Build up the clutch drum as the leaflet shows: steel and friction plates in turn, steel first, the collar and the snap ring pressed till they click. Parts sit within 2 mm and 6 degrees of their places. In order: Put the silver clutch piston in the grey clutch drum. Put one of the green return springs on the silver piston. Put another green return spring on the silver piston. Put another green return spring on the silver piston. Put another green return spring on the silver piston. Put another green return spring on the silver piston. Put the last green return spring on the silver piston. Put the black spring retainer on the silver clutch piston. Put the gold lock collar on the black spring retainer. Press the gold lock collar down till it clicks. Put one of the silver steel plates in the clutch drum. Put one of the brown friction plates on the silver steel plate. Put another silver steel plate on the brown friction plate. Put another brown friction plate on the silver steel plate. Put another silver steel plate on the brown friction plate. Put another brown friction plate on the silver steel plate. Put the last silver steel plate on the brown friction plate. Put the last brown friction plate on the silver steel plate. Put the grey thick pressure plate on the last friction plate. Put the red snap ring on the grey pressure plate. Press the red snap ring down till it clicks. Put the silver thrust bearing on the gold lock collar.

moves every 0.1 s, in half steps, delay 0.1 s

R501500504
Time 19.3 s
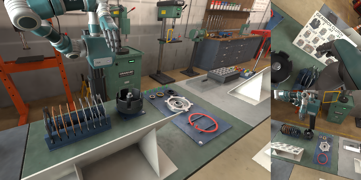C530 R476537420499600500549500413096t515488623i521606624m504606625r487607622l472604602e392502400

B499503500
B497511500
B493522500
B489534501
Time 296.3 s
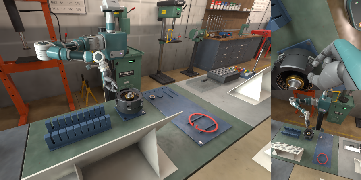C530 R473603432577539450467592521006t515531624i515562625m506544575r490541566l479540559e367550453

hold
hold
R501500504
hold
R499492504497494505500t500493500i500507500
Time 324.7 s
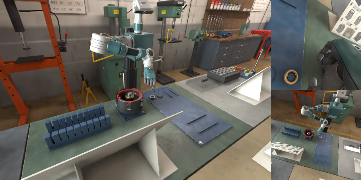C530 R532613450500600500517500401013t516527607i517567611m506544572r490540564l479539558e458538440

R517538518t500490501i499509497m500500502r500500502l500500502
Rt500486502i498514500m500500502r500500502l500500502
R499498502t499481503i497519501
Ri499509501m500500501r500500501l500500501
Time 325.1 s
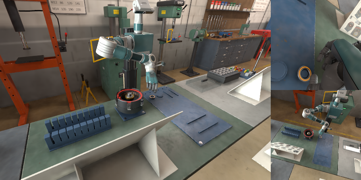C530 R534618452500600500518500402023t516521607i516574608m506543573r490540565l478539559e462541439

Rt499494501
hold
R502500501
hold
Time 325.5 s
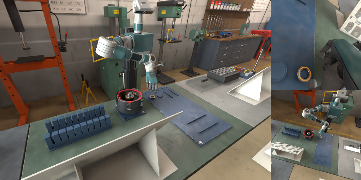C530 R535618452500600500518500402031t515515608i516579609m506543574r490540566l478539559e462541439

hold
R501500502
hold
R501504502
R499524504
R498546507
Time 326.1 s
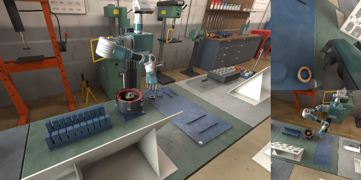C530 R535620452500600500518500402031t515515608i516579609m506543574r490540566l478539559e463542438

R496556507
R497554505
R499542504
R499530504
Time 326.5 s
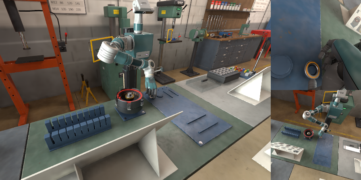C530 R534631452500600500518500402031t515515608i516579609m506543574r490540566l478539559e465549438

R501516502
R501506502
hold
hold
hold
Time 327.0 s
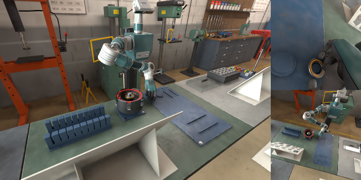C530 R534633452500600500518500402031t515515608i516579609m506543574r490540566l478539559e465550438

Rt501502498i500498498
Rt501504498i500495498
Rt501504499i501496499
Rt501505500i501495500
Rt501504500i501495500
Rt500501500i500495500
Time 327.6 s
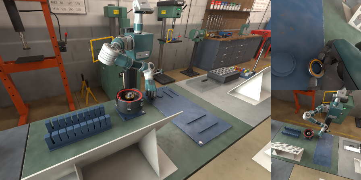C530 R534633452500600500518500402024t516519607i517574608m506543574r490540566l478539559e465550438

Rt500501499i500498499
Rt500504499i501495498m500500497r500500498l501500498
Rt500508498i501494497r500500497
Rm500500497l501501497
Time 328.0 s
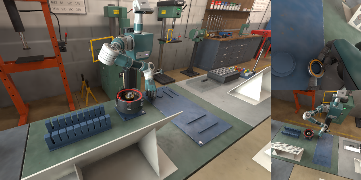C530 R534633452500600500518500402023t517520607i517572607m506543573r490540565l479539559e465550438

Rt500509498i501492498m500500497r500500497
Rm500500497r500500497l501500498
Rm500500497l500500498
Rt501508498m500500497r500500497l500500498
